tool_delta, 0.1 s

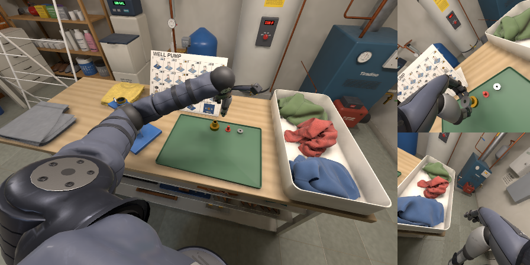R 537 311 107, 0 100 0, 59 0 81, 96, tips 15 -12 123, 21 106 124, 4 106 125, -13 107 122, -28 104 102. L 106 418 513, 0 100 1, -23 1 -97, 21, tips 16 -27 124, 23 -64 125, 6 -64 126, -10 -42 56, -22 -41 51. Base. Head 36 47. Camera 585, 0 73 68, 100 0 0

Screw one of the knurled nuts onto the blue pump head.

R500500500 L451514474499500494486t501487497i499507498m500507498r500499500l500500500 B500500500 E500500
